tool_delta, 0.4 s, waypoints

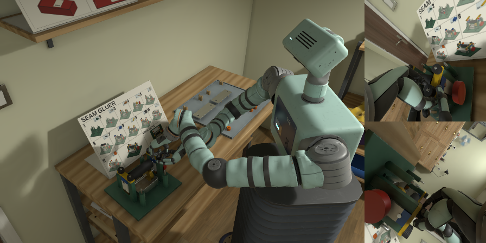R -92 842 857, -94 24 23, -24 0 -97, 21, tips 13 16 105, 13 63 105, 5 37 62. L -97 837 857, 0 100 0, 97 0 25, 21, tips 12 -16 104, 13 -62 105, 6 -36 62. Base. Camera 992, 0 61 79, 100 0 0

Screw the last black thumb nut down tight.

R500500501477500494501t500500500i500500500m500500500 L500500501501499477499t500500500i500500500m500500499 B500500500
